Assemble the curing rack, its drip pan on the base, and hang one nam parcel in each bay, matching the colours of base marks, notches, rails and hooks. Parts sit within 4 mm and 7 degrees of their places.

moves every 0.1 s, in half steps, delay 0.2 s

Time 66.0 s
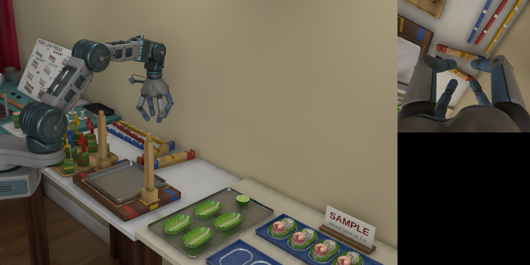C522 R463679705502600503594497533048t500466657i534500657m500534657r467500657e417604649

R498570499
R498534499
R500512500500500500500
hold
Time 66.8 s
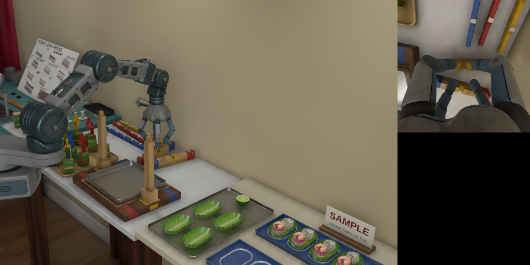C522 R464699705500600500599500515048t500466657i534500657m500534657r466500657e420610653

R500544500t500505500i495500500m500495500r506500500
R499526502t500511500i489500500m500489500r512500500
R499510502t500511500i489500500m500489500
R500502500t500511500i488500500m500488500r512500500
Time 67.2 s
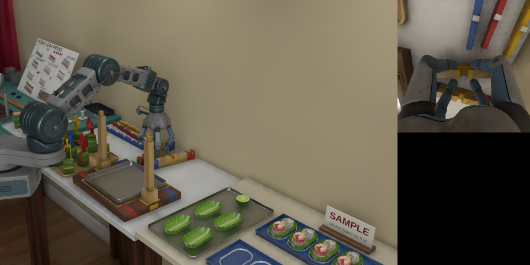C522 R464708705500600500599500515044t500468657i532500657m500532657r469500657e421614655

Rt500502499i497500498m500496498r504500498
Rt500508496i488500494m500487494r514500493
Rt500514492i479500488m500478488r522500487
Rt500516492i476500488m500476487r525500487
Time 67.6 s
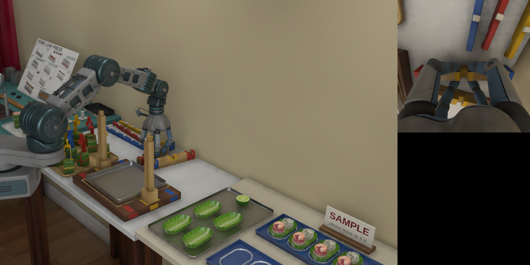C522 R464709705500600500599500515033t500474658i526500658m500526659r474500659e421614655

Ri478500488
Rt500514493i478500489
Rr523500488
R500486500
R500464500
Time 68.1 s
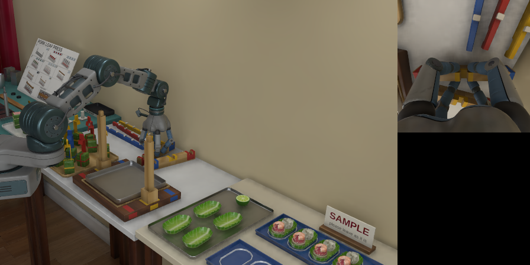C522 R464709705500600500599500515030t500475657i525500657m500525657r475500657e421614655

R499438490
R498414470e482458462
R498398448e477450444
R498392430e475444436
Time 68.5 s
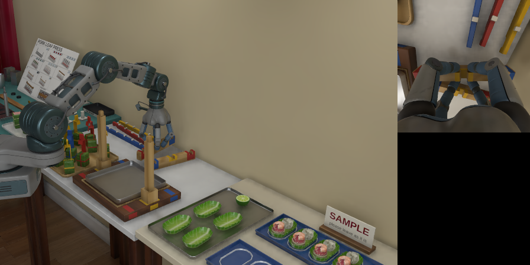C522 R464700703500600500599500515030t500475657i525500657m500525657r475500657e420610653

R497392421e471442431
R496392418e471450431
R497392417
R498394415
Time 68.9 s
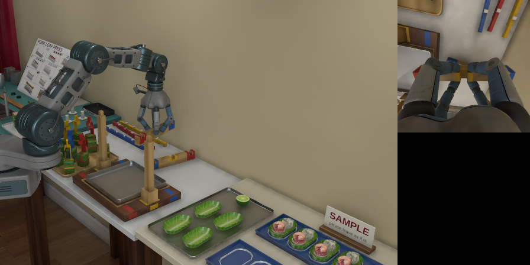C522 R464677689501600500599499515030t500475657i525500657m500525657r475500657e415598640

R498398412
R498402408
R498410398499502502500
R499422389499506502500e473482435
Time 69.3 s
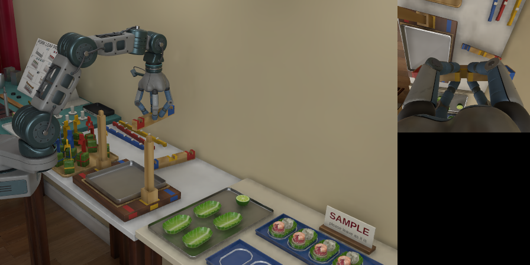C522 R464652668501600500599499515030t500475657i525500657m500525657r475500657e407588622

R497438381500510500500e470482437
R497452374500516500500e463474447
R496466371499518502500e462472456
R496478371499518502500e466480461
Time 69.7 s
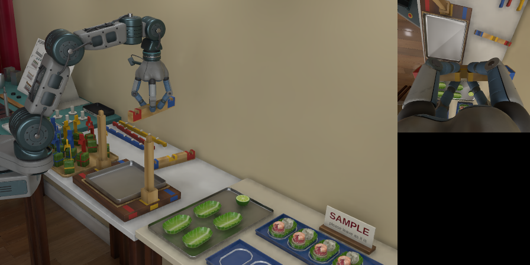C522 R464639643501600501600499508030t500475657i525500657m500525657r475500657e400583609

R496494371499516502500e473490458
R495508380500514500500e479496452
R497520410500510500500e487502458
R498530448
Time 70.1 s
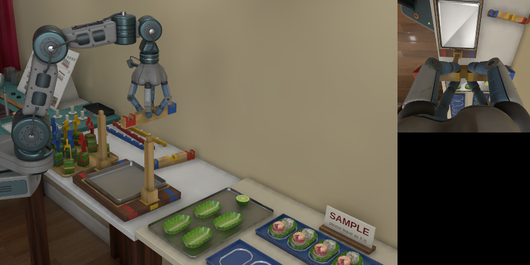C522 R464637616500600500600500496030t500475656i525500657m500525657r475500657e394580599

R500528481
R501516498
R500504500
hold
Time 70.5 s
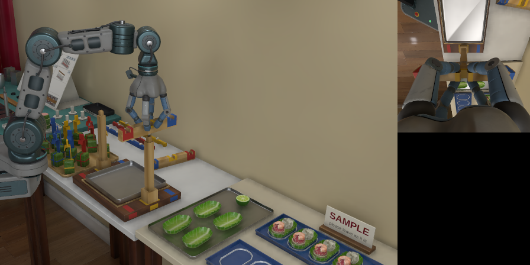C522 R464642609500600500600500494030t500475656i525500657m500525657r475500657e393580596

Ri479499489m499477488r524499487
hold
R500502500
R501506498
R501510498i479499489m499477488r524499487
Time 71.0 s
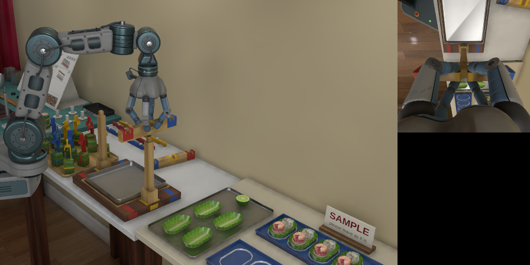C522 R464642609500600500600500494030t500475656i525500657m500525657r476500657e393580596

R501512498i479499489m499477488r524499487
R500518500i479499490m499477488r524499488
R500522500i479499490m499477488r524499488
R500524500i479499489m499477488r524499487
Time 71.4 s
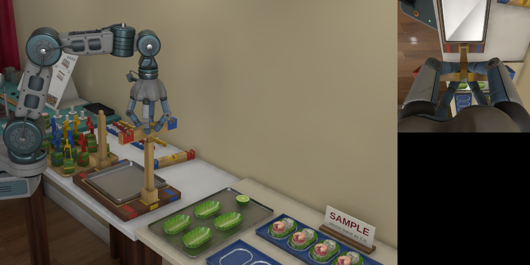C522 R464645609500600500600500494030t500475656i525500657m500525657r476500657e393580596

R500518500i479499489m499477488r524499487
Ri479499489m499477488r524499487
Ri479499490m499477488r524499488
R500502500i479499490m499477488r523499488
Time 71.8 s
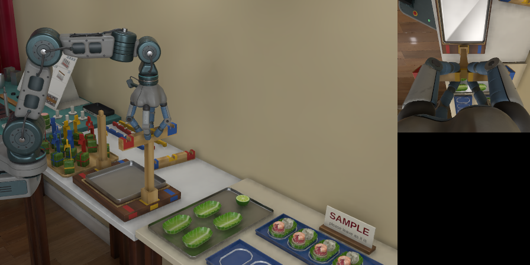C522 R464649609500600500600500494030t500475656i525500657m500525657r476500657e393580595

Ri479499490m499477488r523499488
Rt500507497i489499495m499488494r512499494
Rt500499500i500500499m500501500r501500500
Rt500498500i502500500m500502500r498500500
Rt500496500i504500500m500504500r496500500
Rt500491500i508500500m500509500r490500500
Rt500490500i510500500m500510500r490500500
Rt500493500i507500500m500508500
Rt500498501m500503500r497500500
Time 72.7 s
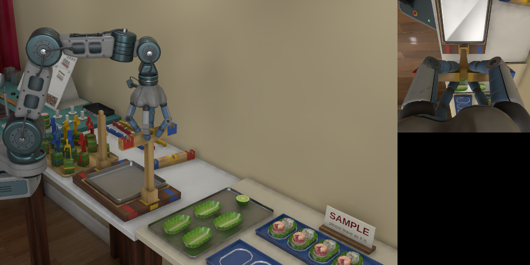C522 R464649609500600500600500494044t500468657i531500657m500531657r469500657e393580595

R500500500i500500501
Rm500499500r501500500
hold
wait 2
R500480500
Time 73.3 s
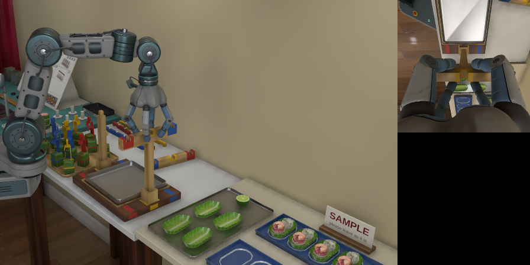C522 R464649609500600500600500494052t500464658i536500658m500536657r464500657e393580595

R500454500501496498500
R498424503499478490500
R499406509499458480500t500501500i498500500r501500500
R505408537500444471500t500502500i499500500m500499500
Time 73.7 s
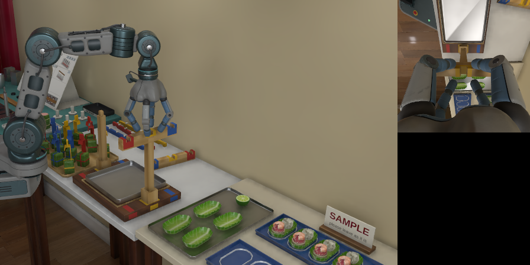C522 R465640609503600500600497501052t500464658i535500658m500536657r464500657e391580596

R512426563498434467500
R518452586496430473500r501500500
R521470600494430480500
R523486604495432482500
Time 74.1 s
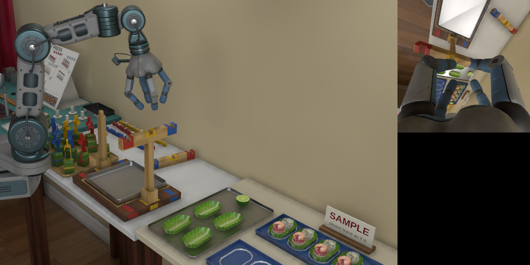C522 R467624621523597506586477545050t500466658i534500658m500535657r465500657e384578598

R522496605495432482500
R520508604493432481500
R521520602493432478500
R522536598491434477500
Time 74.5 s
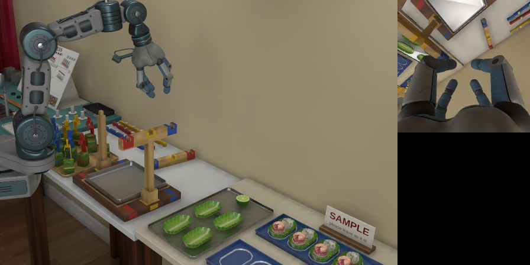C522 R471622644530594516549470582049t500466658i534500658m500535657r466500657e388578603

R519550591489434476500
R518564581481434485500e535510530
R517576573473434497500
R517586561469436504500
